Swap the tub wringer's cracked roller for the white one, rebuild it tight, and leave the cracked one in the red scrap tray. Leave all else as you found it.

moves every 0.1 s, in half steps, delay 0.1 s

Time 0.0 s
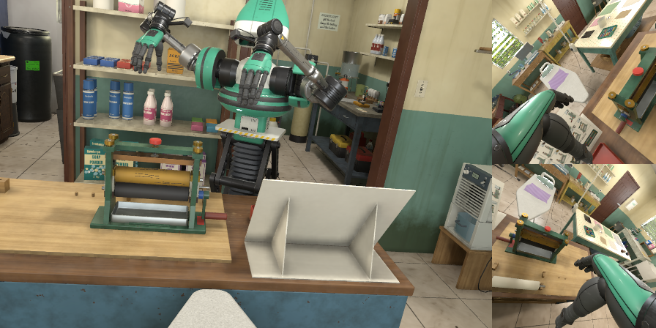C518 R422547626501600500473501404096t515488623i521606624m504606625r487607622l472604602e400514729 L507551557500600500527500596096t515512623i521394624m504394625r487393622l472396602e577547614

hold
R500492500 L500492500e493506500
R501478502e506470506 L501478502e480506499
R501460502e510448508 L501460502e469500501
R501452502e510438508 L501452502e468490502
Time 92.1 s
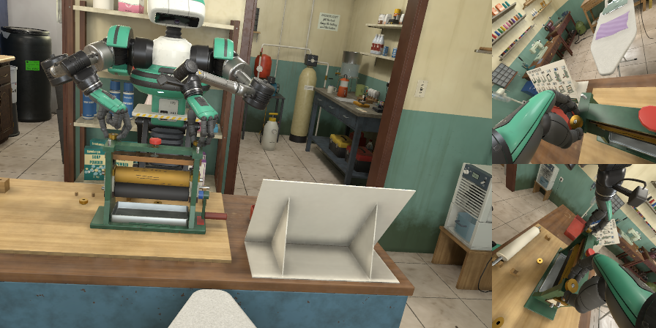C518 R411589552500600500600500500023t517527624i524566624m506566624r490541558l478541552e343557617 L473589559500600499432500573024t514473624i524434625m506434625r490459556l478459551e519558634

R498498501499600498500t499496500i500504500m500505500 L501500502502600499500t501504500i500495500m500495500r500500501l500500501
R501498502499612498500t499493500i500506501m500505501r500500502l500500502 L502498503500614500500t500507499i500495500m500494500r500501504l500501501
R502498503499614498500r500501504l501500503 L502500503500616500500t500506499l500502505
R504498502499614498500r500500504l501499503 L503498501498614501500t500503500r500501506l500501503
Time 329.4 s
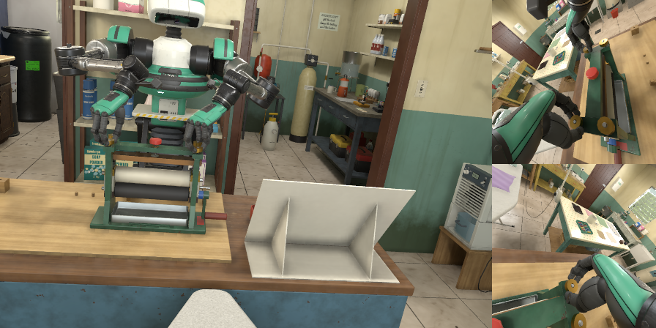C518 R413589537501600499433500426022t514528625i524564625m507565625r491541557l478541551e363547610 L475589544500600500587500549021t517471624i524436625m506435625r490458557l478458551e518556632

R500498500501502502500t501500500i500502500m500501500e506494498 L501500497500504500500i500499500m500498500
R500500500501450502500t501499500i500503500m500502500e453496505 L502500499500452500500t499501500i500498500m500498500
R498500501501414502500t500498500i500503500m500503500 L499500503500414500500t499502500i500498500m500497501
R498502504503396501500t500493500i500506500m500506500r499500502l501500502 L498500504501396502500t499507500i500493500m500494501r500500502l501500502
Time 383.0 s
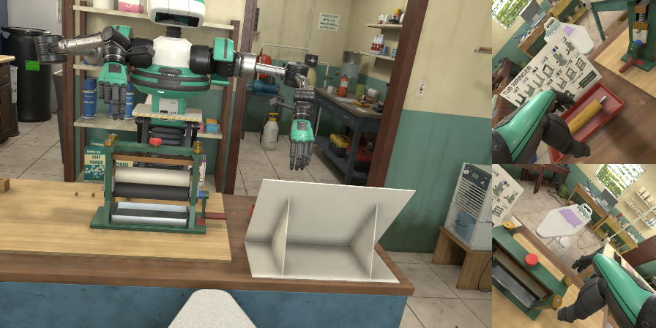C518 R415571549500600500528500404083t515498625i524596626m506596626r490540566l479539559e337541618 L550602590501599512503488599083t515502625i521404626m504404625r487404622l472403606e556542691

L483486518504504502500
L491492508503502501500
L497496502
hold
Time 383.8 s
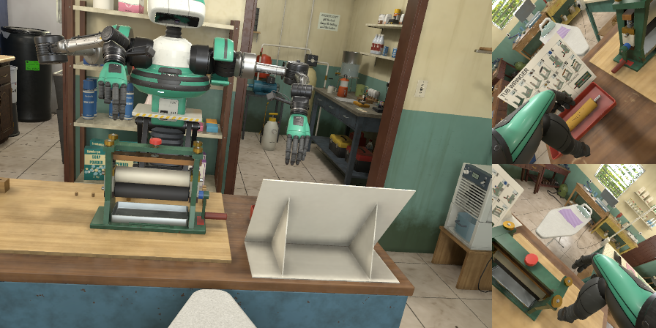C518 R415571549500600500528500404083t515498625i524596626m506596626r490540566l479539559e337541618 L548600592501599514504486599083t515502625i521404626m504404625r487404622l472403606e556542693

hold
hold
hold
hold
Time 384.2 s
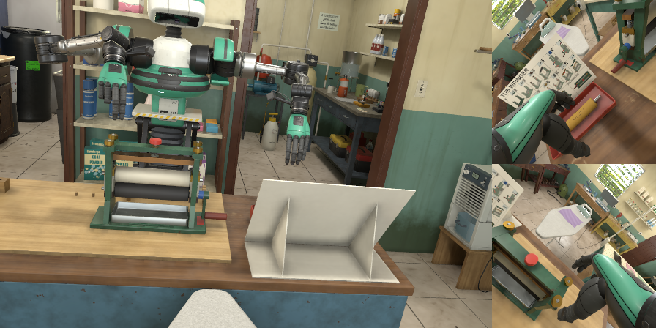C518 R415571549500600500528500404083t515498625i524596626m506596626r490540566l479539559e337541618 L548600592501599514504486599083t515502625i521404626m504404625r487404622l472403606e556542693

done
